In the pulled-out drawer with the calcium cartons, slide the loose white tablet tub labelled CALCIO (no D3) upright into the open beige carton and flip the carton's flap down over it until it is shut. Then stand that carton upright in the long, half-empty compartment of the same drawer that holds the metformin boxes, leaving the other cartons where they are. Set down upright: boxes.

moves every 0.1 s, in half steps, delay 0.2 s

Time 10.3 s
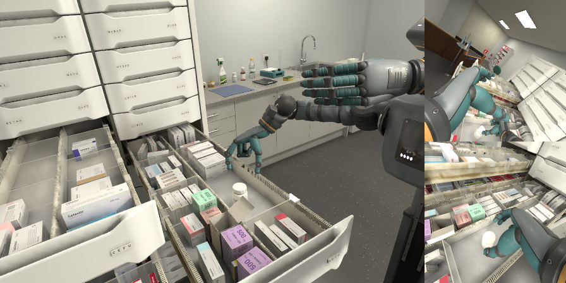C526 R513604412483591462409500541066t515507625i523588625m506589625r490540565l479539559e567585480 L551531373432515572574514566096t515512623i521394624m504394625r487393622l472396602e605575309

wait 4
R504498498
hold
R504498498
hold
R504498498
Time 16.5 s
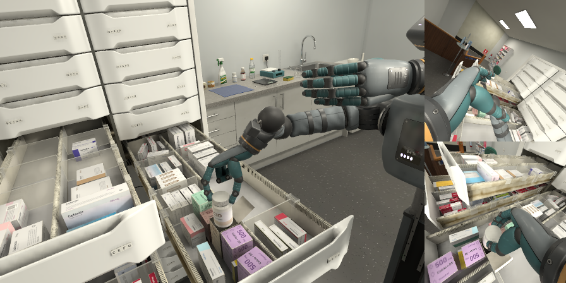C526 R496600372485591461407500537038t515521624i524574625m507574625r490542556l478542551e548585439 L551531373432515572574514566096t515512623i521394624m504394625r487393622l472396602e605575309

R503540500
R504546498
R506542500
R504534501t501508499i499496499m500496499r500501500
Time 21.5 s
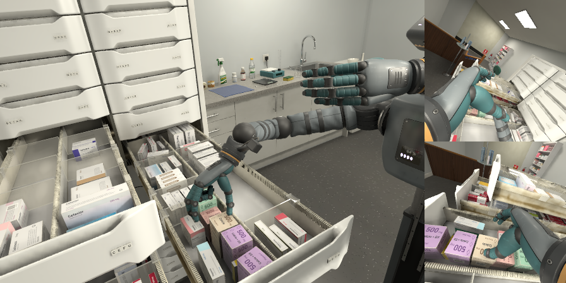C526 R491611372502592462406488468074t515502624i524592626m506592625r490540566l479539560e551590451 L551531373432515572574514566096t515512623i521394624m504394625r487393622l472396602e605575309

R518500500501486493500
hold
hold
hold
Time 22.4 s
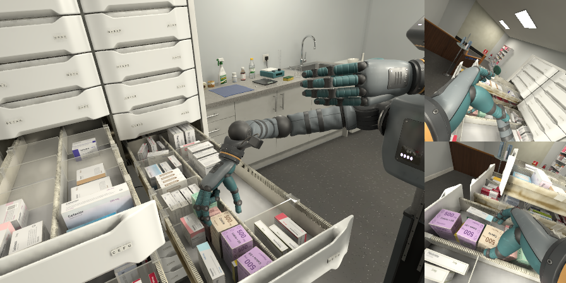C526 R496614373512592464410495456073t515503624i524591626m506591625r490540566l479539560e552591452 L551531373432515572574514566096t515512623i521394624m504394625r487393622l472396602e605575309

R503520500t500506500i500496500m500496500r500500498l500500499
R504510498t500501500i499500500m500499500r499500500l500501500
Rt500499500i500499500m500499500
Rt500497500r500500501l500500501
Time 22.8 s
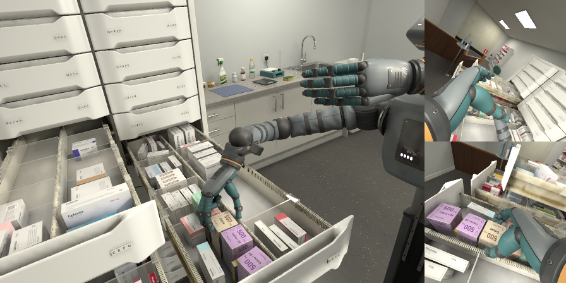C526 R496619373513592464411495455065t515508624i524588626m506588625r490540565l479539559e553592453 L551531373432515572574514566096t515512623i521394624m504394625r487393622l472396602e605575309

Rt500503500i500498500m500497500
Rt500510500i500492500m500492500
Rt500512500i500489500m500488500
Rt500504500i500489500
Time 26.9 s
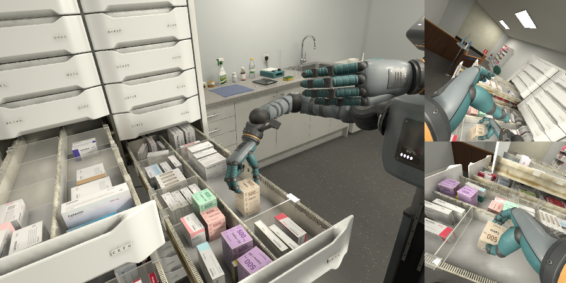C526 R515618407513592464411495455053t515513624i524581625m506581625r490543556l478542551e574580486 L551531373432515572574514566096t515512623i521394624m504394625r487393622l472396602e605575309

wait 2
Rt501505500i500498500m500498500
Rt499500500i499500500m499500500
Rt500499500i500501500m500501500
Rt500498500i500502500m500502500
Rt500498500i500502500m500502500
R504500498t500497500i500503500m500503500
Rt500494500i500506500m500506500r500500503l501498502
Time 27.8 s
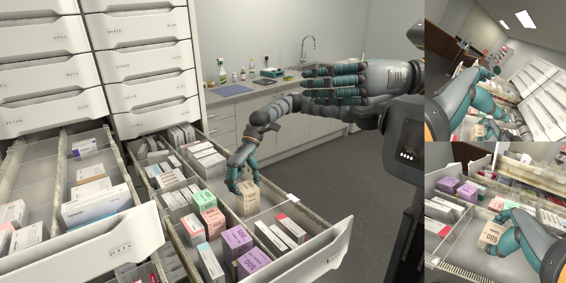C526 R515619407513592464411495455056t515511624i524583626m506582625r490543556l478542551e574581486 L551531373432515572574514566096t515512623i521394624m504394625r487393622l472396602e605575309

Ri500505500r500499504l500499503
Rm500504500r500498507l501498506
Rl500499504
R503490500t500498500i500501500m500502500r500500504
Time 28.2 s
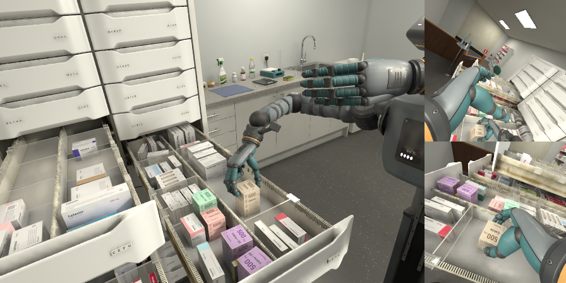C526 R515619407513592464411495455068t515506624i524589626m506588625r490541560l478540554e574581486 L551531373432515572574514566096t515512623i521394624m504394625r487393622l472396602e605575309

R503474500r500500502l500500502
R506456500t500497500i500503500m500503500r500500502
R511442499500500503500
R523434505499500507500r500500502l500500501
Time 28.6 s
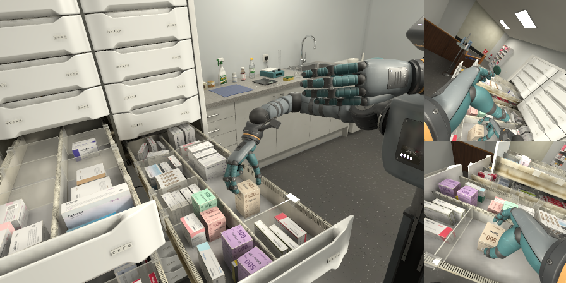C526 R515614407512592464411495455071t515504624i524590626m506590625r490541564l478540558e574580486 L551531373432515572574514566096t515512623i521394624m504394625r487393622l472396602e605575309

R539430508496500513500
R546432509497500516500
R546436509497500516500l501499501
R537448507496500513500r500499500
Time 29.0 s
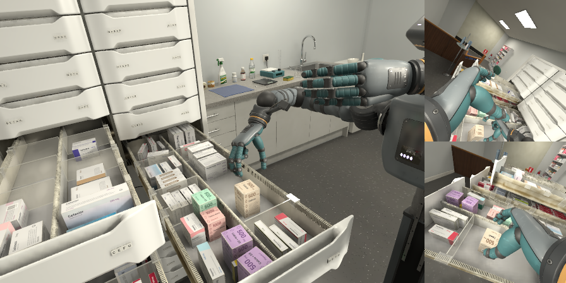C526 R521599409504593462411486456075t515502624i524592626m506592625r490541566l478540559e580574490 L551531373432515572574514566096t515512623i521394624m504394625r487393622l472396602e605575309

R527464506498500509500
R517478502497500506500
hold
R504498498
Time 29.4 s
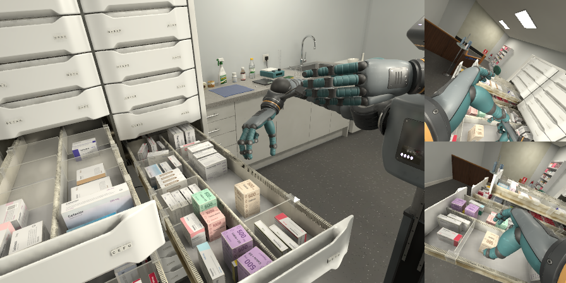C526 R527591410497592461413479457075t515502624i524592626m506592625r490540566l479539560e586570493 L551531373432515572574514566096t515512623i521394624m504394625r487393622l472396602e605575309

hold
hold
hold
hold
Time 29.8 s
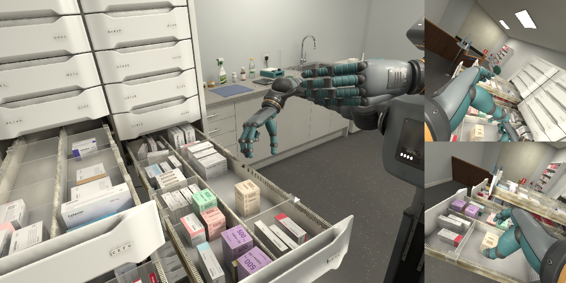C526 R527590410497592460413478457075t515502624i524592626m506592625r490540566l479539560e587570493 L551531373432515572574514566096t515512623i521394624m504394625r487393622l472396602e605575309

hold
hold
hold
hold
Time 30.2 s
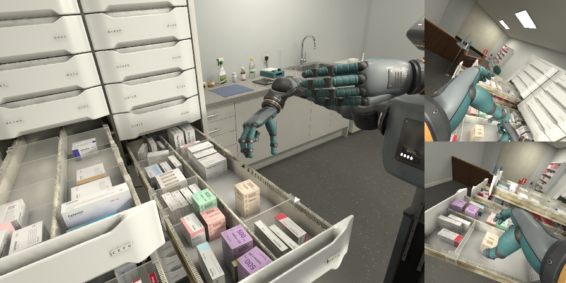C526 R527590410497592460413478457075t515502624i524592626m506592625r490540566l479539560e587570493 L551531373432515572574514566096t515512623i521394624m504394625r487393622l472396602e605575309

hold
hold
hold
hold
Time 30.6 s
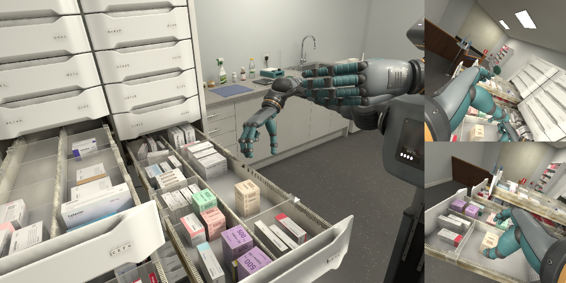C526 R527590410497592460413478457075t515502624i524592626m506592625r490540566l479539560e587570493 L551531373432515572574514566096t515512623i521394624m504394625r487393622l472396602e605575309

done
